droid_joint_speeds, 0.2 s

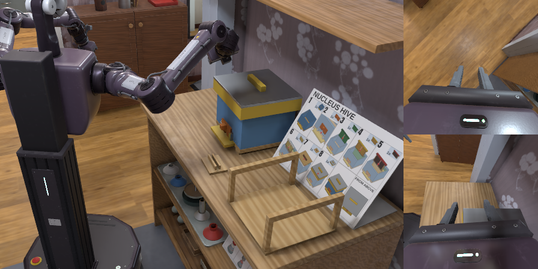R joints 78 144 -51 103 -67 53 48, 242 -584 316, 80 17 -58, 38 -88 27, 60. L joints 114 17 -120 68 -56 17 127, 687 91 96, 38 -14 -92, -34 -94 0, 34. Torso joints 600. Base. Camera -1256 -645 900, 85 7 -53, 9 -100 1

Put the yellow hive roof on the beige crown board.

[-0.11, -0.02, 0.58, 0.45, -0.34, 0.07, 0.76, 0.46, 0.00, 0.00, 0.00, 0.01, 0.00, 0.00, 0.00, 0.69, 0.000, 0.000, 0.000, 0.00]
